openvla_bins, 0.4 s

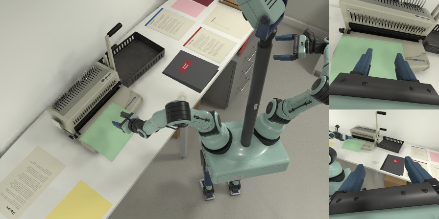R 523 -287 1566, -90 -3 44, 20 -92 34, 94. L -230 49 1700, -66 -19 73, 63 -68 39, 54. Camera 1585, -4 -56 -83

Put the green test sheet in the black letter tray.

128 128 128 128 128 128 255 121 136 132 125 123 122 146
